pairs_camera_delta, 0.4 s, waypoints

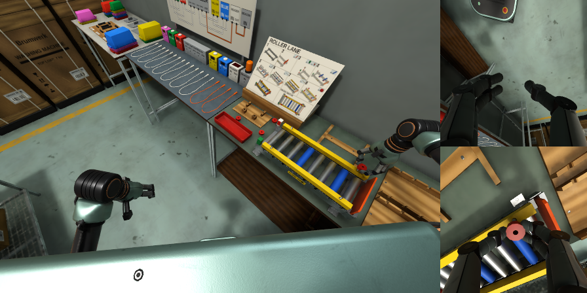R 603 84 683, 0 56 83, 25 80 -54, 20, tips 0 -17 145, 12 19 146, -12 19 146. L -292 181 603, -2 37 93, -97 21 -10, 36, tips 0 27 145, 12 -26 146, -12 -26 147. Base. Camera 731, 0 -56 -83

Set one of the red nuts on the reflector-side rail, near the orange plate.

R: position x=+6 y=+2 z=+7 rotation rx=+0.0 ry=+0.0 rz=+0.0 grip=-15 thumb thumb_x=+0 thumb_y=+32 thumb_z=-17 index index_x=+0 index_y=-28 index_z=-13 middle middle_x=+0 middle_y=-28 middle_z=-13 | L: position x=+0 y=+0 z=+0 grip=+1 thumb thumb_x=+0 thumb_y=+0 thumb_z=+0 index index_x=+0 index_y=-1 index_z=+0 middle middle_x=+0 middle_y=+0 middle_z=+0 | base forward=+0 left=+0 turn_left=+0.0
